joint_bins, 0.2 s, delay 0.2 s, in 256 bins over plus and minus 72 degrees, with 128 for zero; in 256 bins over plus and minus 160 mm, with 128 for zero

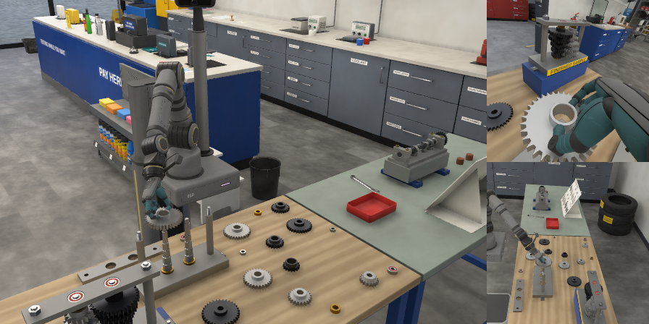R joints 53 12 13 113 27 9 12, 473 -296 1041, 49 20 -85, 38 -93 0, 20, tips 14 16 92, 14 60 93, 5 38 53. Torso joints 575. Base. Camera 1540 -784 1733, -74 53 -41, 58 81 0

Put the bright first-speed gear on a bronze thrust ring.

133 130 134 129 132 125 123 16 128 128 128 128 128 128 128 128 128 128 128 128 128
